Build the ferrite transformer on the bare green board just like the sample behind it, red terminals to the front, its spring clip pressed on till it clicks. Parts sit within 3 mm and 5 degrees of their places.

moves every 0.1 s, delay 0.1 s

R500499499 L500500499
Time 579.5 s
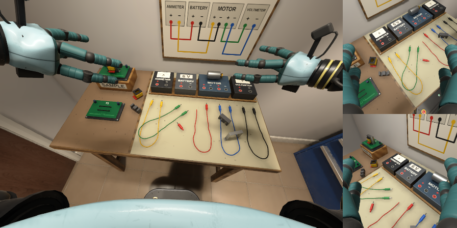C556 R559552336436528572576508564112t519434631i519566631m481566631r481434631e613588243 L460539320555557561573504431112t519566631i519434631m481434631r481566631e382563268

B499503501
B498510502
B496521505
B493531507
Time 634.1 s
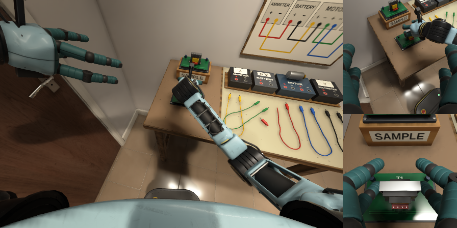C556 R524608373520560578597500475040t519472631i519528631m481535632r481466632e561601276 L460539320555557561573504431112t519566631i519434631m481434631r481566631e382563267

hold
hold
hold
hold
hold
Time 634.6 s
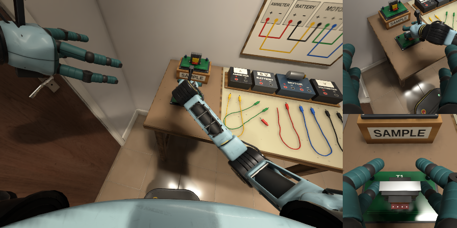C556 R524610373520560578597500475040t519472631i519528631m481535632r481466632e561601275 L460538320555557561573504431112t519566631i519434631m481434631r481566631e382563267

R501500498
R501501498
R501502498
R501503499
R501504499
hold
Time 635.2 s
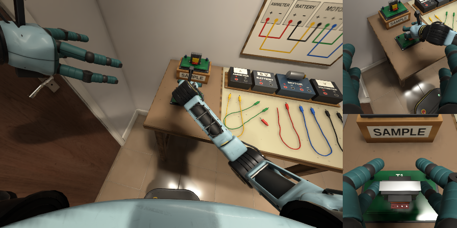C556 R524611372520560578597500475040t519472631i519528631m481535632r481466632e562602275 L460538320555557561573504431112t519566631i519434631m481434631r481566631e382563267

hold
hold
R501503499
R501505499
R501507499
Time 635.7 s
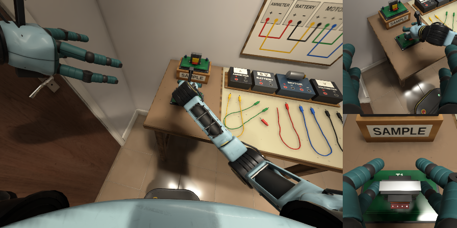C556 R524611373520560578597500475040t519472631i519528631m481535632r481466632e562602275 L460538320555557561573504431112t519566631i519434631m481434631r481566631e382563268

R501509499
R501511499
R501512499
R501513500
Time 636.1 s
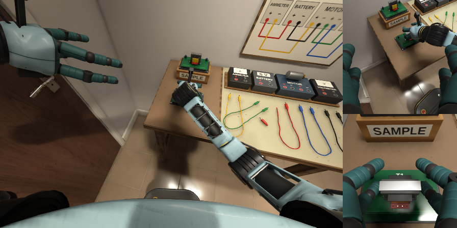C556 R524612373520559578597500475040t519472631i519528631m481535632r481466632e562602275 L460539321555557561573504431112t519566631i519434631m481434631r481566631e382563268

R502513500
hold
hold
hold
R502505499
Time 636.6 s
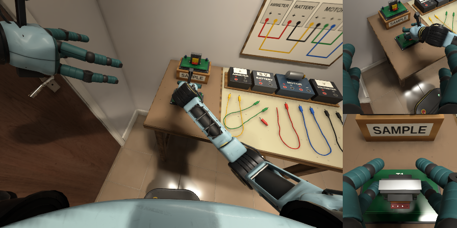C556 R524613373520559578597500475040t519472631i519528631m481535632r481466632e561602275 L460539321555557561573504431112t519566631i519434631m481434631r481566631e382563269

R501500499
R501497500
R501496499
R501496499
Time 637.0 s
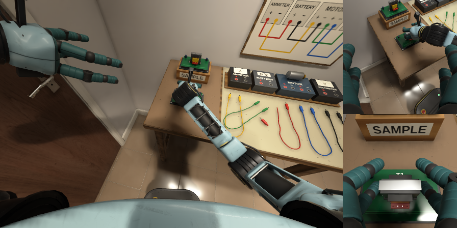C556 R524612373520560578597500475040t519472631i519528631m481535632r481466632e561602275 L460539321555557561573504431112t519566631i519434631m481434631r481566631e382563268

R501496499
hold
hold
R501498499t500486499i500513500m500466489r500533489
R501499499t500478499i500521500m500475494r500525494
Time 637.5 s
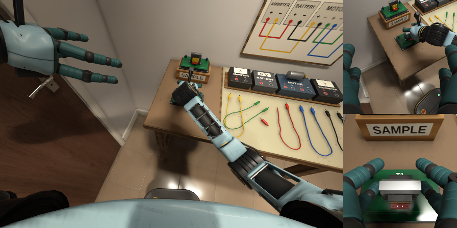C556 R524612372520560577597500475040t519472631i519528631m481535632r481466632e561602274 L460538320555557561573504431112t519566631i519434631m481434631r481566631e382563267

R501500499t500481500m500477495r500522495
Rm500480496r500520496
Rm500482497r500517497
Rt500499500m500485498r500515498
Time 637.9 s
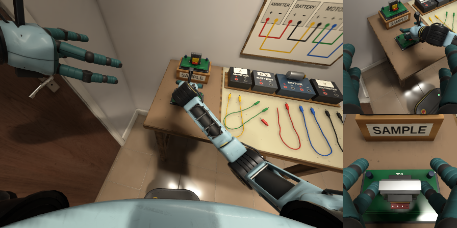C556 R524612372520560578597500475079t519452631i519547631m481535632r481465632e561602274 L460538320555557561573504431112t519566631i519434631m481434631r481566631e382563267

Rm500488498r500512498
Rm500490499r500510499
Rm500493499r500507499
Rm500495499r500505499
Rm500498500r500502500
Rm500500499r500499500
Rm500502500r500497500
Rm500505500r500495500
Rm500506500r500493500
Rm500509500r500491500
Rm500509499r500492499
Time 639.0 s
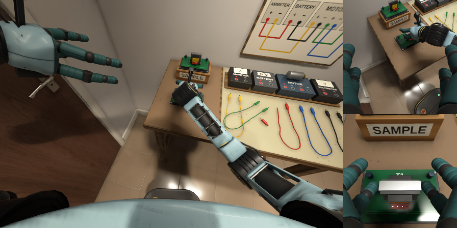C556 R524612373520560578597500475082t519451631i519549631m481540632r481460632e561602274 L460538320555557561573504431112t519566631i519434631m481434631r481566631e382563267

Rr500494499
R501498499t500495499i500506500m500509499r500491499
R501491498t500491500i500509500m500511500r500489500e502497504
R501481497e502495506
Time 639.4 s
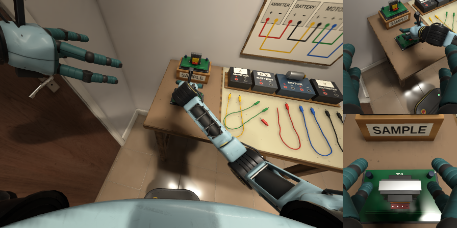C556 R524612373520560578597500475083t519450631i519550631m481549631r481451631e561602274 L460538320555557561573504431112t519566631i519434631m481434631r481566631e382563267

R503467493e502494508
R505456486e501495507
R508451472e504498502
R512451459i500501500e507502497
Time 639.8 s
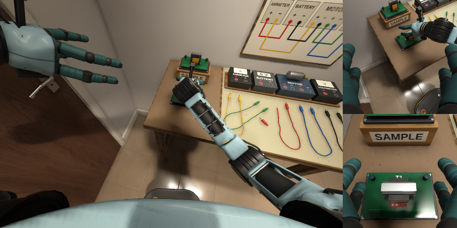C556 R525604371520560578597500475099t519442631i519557631m481558631r481442631e562601276 L460539320555557561573504431112t519566631i519434631m481434631r481566631e382563267

R513457453e509504494
R514463453
R511472461
R509481471
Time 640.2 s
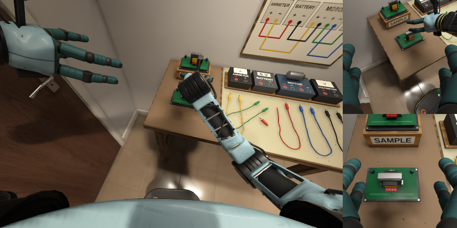C556 R527591360519559578597500476100t519442631i519558631m481558631r481442631e565602275 L460539320555557561572504431112t519566631i519434631m481434631r481566631e382563267

R505489483
hold
R502498496
hold
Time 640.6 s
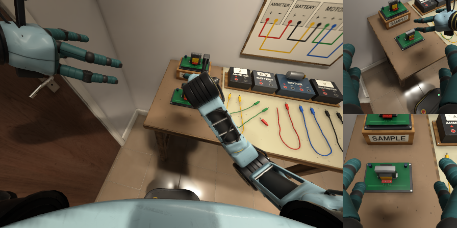C556 R530585351520560578597500476100t519442631i519558631m481558631r481442631e565602274 L460539320555557561573504431112t519566631i519434631m481434631r481566631e382563268

hold
hold
hold
hold
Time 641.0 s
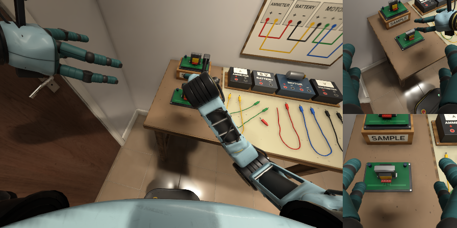C556 R530585351520560578597500475100t519442631i519558631m481558631r481442631e565602274 L460539320555557561573504431112t519566631i519434631m481434631r481566631e382563267

hold
hold
hold
hold
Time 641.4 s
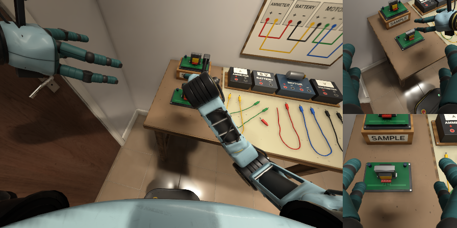C556 R530585351520560578597500475100t519442631i519558631m481558631r481442631e565602274 L460539320555557561573504431112t519566631i519434631m481434631r481566631e382563267

done
